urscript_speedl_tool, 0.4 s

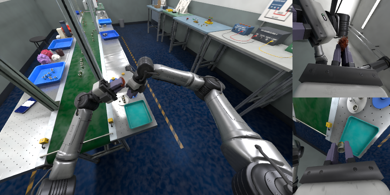R -80 398 358, -44 89 -9, 58 36 73, 21. L -108 279 311, 88 -39 28, -39 -92 -2, 8. Base. Head -38 50. Camera 592, 0 77 64, 100 0 0

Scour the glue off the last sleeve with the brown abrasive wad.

speedl(in_tool([0.067, -0.053, -0.209, 0.78, 0.57, 0.01]), a=5) # right
rq_move(255) # right
speedl(in_tool([0.000, 0.001, 0.004, 0.00, 0.00, 0.00]), a=5) # left
rq_move(254) # left
set_base([0.000, 0.000, 0.000])
set_head([0.00, 0.00])
